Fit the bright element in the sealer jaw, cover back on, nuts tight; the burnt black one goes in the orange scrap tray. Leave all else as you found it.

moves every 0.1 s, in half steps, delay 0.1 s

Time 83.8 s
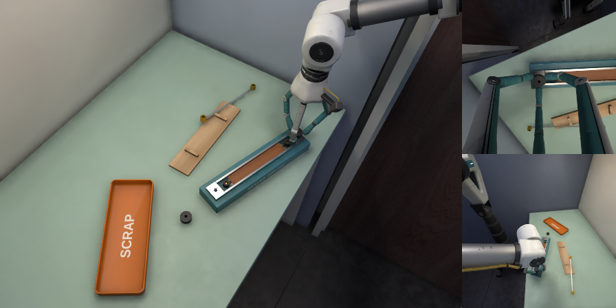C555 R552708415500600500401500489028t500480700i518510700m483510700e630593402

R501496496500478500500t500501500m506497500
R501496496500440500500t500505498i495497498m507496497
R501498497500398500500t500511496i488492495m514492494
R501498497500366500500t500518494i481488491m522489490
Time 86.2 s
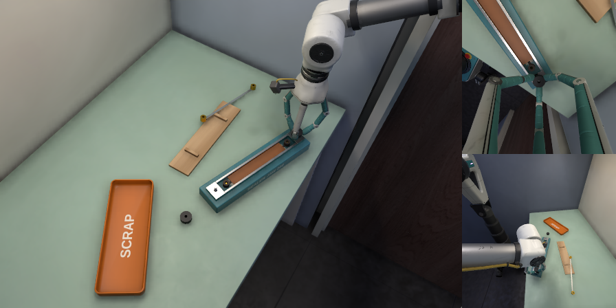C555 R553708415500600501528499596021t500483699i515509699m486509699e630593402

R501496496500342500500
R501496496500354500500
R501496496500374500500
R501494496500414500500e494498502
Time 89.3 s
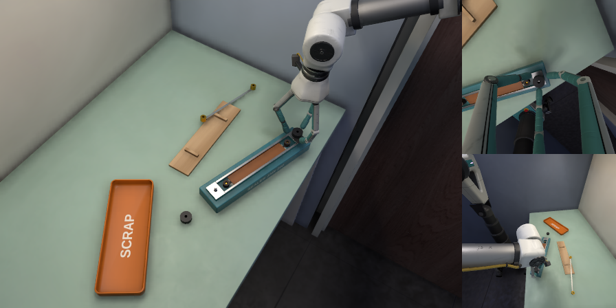C555 R552708415500600500596500473038t500475699i522513700m479513700e631593402

R501498497500662500500
R499496498500660500500e499496503
R499496498500660500500
R499496496500660500500
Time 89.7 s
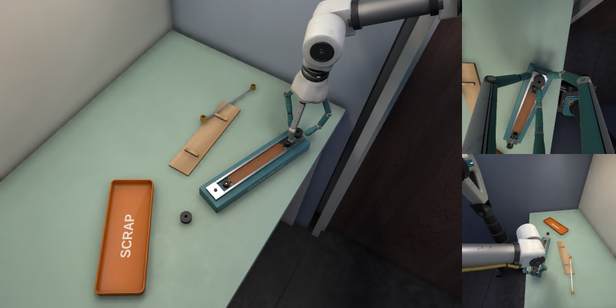C555 R553708415500600500542500409038t500475699i522513700m479513700e631593402

R501498496500662500500
R501498497500662500500
R501498497500662500500
R501496497500658500500
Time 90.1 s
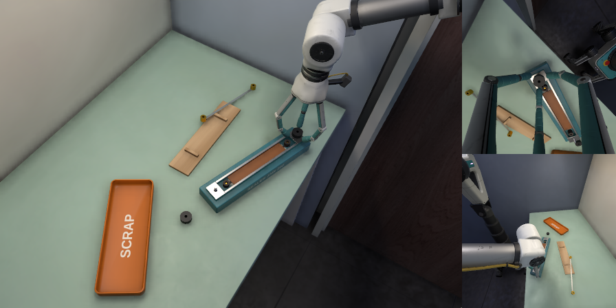C555 R552708415500600500458500409038t500475699i522513700m479513700e631593402

R501498497500646500500
R501496497500628500500e496498501
R501496497500588500500
R501496497500550500500
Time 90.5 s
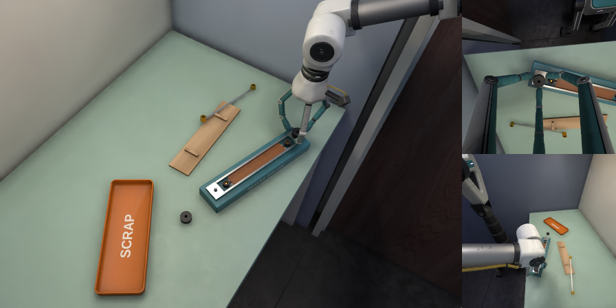C555 R552708415500600500405500468038t500475699i522513700m479513700e631594402

hold
R501498496
hold
hold
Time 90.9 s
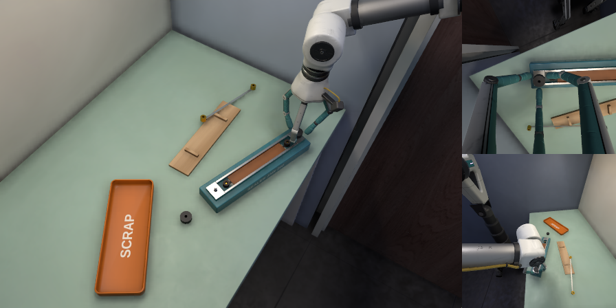C555 R553708415500600500401500489038t500475699i522513700m479513700e631593402

Rt500502500i498499500m503498500
R501498496500498500500t500505500i496497500m505497500
R501500496500494500500m505497500
R501500496500492500500t500505500i496498500m505497500
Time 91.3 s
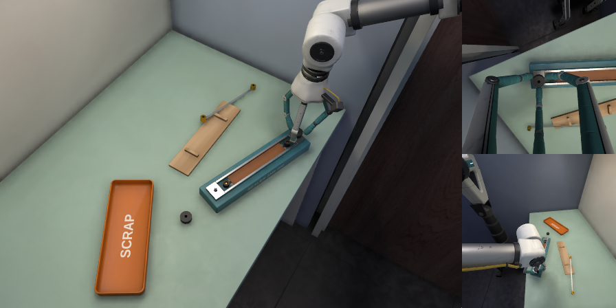C555 R552708415500600500401500488031t500478699i519511699m482511700e630593402

R501500497500488500500t500505500i496498500m505497500
R501498497500478500500t500505500i496498500m501499499
R501498496500444500500t500499500i496498500
R499498496500406500500t500506498i493496498m509494497
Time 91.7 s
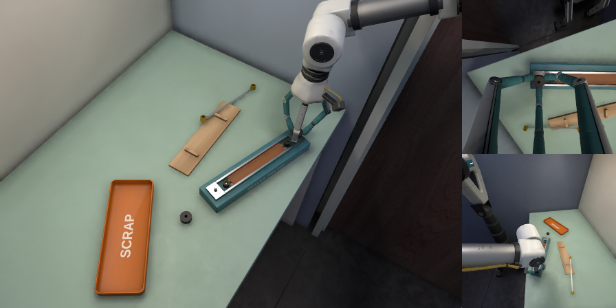C555 R553708415500600500402500480024t500482700i516510700m484509700e630593402

R499498498502374499500t500511496i488492495m517491494
R499496498502358499500t500513496i487491494m518491494
R501496497500352500500i487491494
R501496497500352500500m515491495e498498501
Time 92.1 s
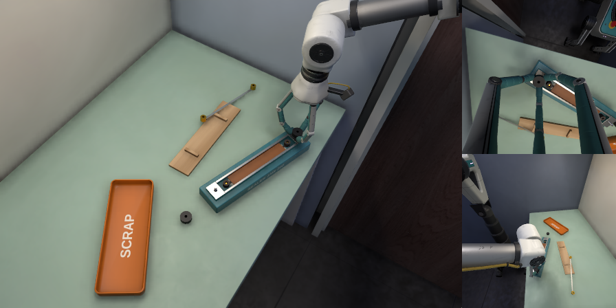C555 R552708415500600500434500425022t500482699i515509699m486509699e630593402

R501496497500350500500i487491495
R499496498500350500500i486490494m516490494
R499496498500350500500i487490495m515490495
R499496498500350500500
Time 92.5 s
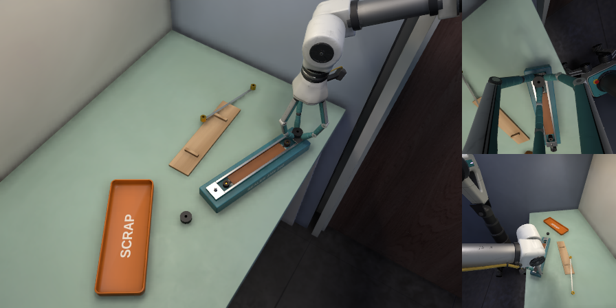C555 R553708415500600500508500400022t500483699i515509699m486509700e630593402

R499496498500350500500
R499496498500350500500
R499496496500350500500e499494503
R501496496500350500500
